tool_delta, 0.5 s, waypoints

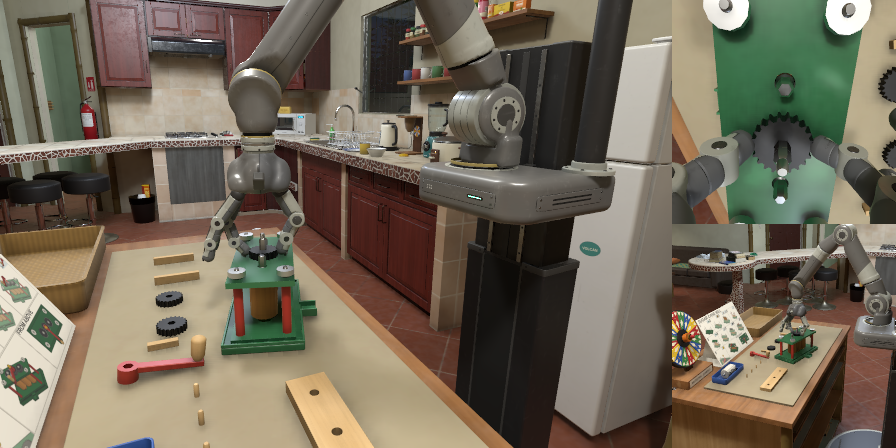R -139 251 765, 0 100 0, -99 0 -11, 47, tips 0 -37 175, 30 95 176, 0 33 177, -30 96 176. Base. Camera 412, 0 26 96, 100 0 0

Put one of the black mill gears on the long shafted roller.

R500500500500500500519t500492501i500517491m500511501r500517491 B500500500
